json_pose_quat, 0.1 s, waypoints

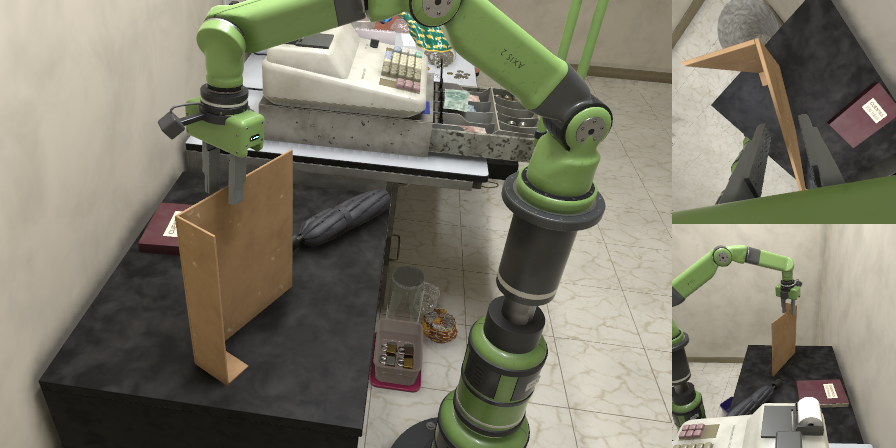R 519 192 287, 5 8 -100, 88 -47 0, 37. Camera 273 907 778, 9 -81 -58, -99 -14 5
{"arm": {"position": [0.519, 0.192, 0.287], "rotation": [0.022, -0.857, -0.514, -0.040], "gripper": 0.037}}

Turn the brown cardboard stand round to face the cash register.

{"arm": {"position": [0.519, 0.196, 0.247], "rotation": [0.019, -0.859, -0.510, -0.044], "gripper": 0.025}}
